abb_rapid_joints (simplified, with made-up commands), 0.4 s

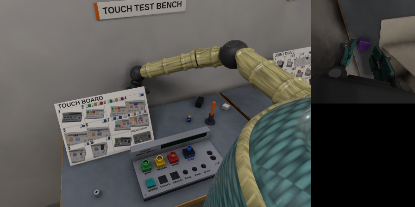R joints 91 21 65 67 -70 -57 -18, 923 -33 63, 4 23 -97, -85 52 9, 49. Torso joints 740. Base. Camera 48 269 799, 70 -37 -61, -48 -88 -1
MoveAbsJ [91.0,20.6,65.2,67.3,-69.7,-57.2,-17.6], v10, fine, tool0;
g_MoveTo 49.2;
Set_torso [740.4];
Set_base [0.0,0.0,0.0];

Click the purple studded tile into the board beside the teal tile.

MoveAbsJ [89.5,19.6,64.3,66.0,-69.7,-55.7,-18.1], v80, fine, tool0;
Set_base [-0.1,0.0,0.0];
